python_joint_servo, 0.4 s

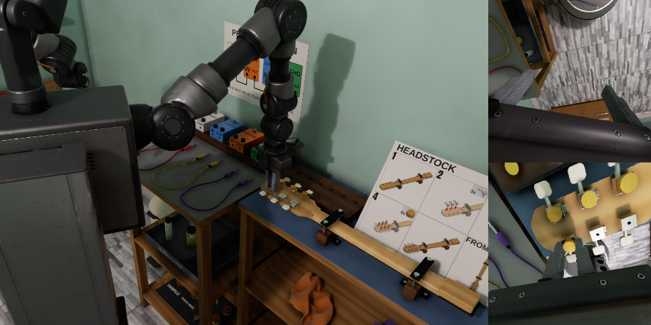R joints -25 131 -55 126 -3 0 5, 206 -588 93, 0 0 -100, -96 -30 0, 18. L joints 129 -14 -128 98 -37 32 -156, 453 -51 211, 0 0 -100, 0 100 0, 110. Torso joints 777. Base. Camera -745 -138 829, 79 -30 -53, -33 -94 3
right.servo_j([-0.441, 2.283, -0.952, 2.199, -0.051, 0.009, 0.088])
right.gripper.move(0.018)
left.servo_j([2.258, -0.248, -2.236, 1.710, -0.646, 0.555, -2.718])
left.gripper.move(0.110)
torso.move(0.777)
base.move(0.000, 0.000, 0.000)

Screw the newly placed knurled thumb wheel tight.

right.servo_j([-0.389, 2.255, -0.949, 2.197, -0.108, 0.006, 1.084])
right.gripper.move(0.014)
left.servo_j([2.260, -0.249, -2.235, 1.709, -0.646, 0.556, -2.717])
